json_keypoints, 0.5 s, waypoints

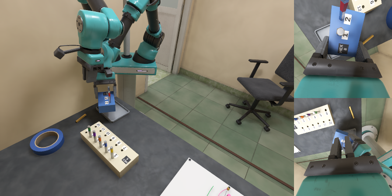R 725 -122 232, 7 -15 -99, -76 -65 4, 13. L 663 -78 108, 50 9 -86, 17 -98 0, 70. Camera 1277 34 542, -80 11 -59, 8 99 7
{"right": {"points": [716.0, -104.1, 350.9, 737.3, -110.8, 231.8, 712.1, -132.6, 233.2]}, "left": {"points": [602.6, -88.3, 211.2, 670.5, -122.2, 108.0, 655.0, -33.7, 107.9]}}

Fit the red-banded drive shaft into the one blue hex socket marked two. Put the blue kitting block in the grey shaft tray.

{"right": {"points": [716.4, -116.3, 354.8, 737.2, -123.5, 235.7, 711.9, -145.1, 237.2]}, "left": {"points": [603.0, -89.3, 212.5, 670.6, -117.8, 109.5, 655.9, -39.2, 109.1]}}
